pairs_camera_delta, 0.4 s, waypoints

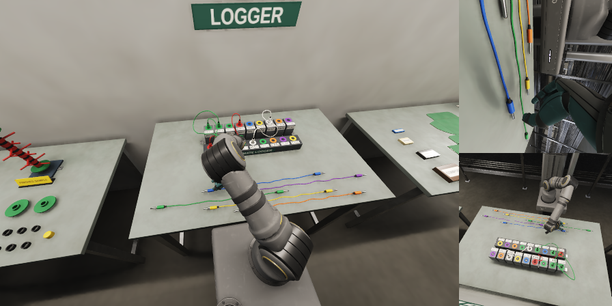R -70 143 708, -69 55 46, 18 76 -63, 14, tips 13 21 105, 13 58 105, 5 36 62. Base. Camera 1545, 0 -64 -77

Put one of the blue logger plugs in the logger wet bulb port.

position x=-11 y=+35 z=+37 rotation rx=+0.0 ry=+0.6 rz=+1.2 grip=+1 thumb thumb_x=+0 thumb_y=+0 thumb_z=+0 index index_x=+0 index_y=+0 index_z=+0 middle middle_x=+0 middle_y=+0 middle_z=-1 | base forward=+0 left=+0 turn_left=+0.0
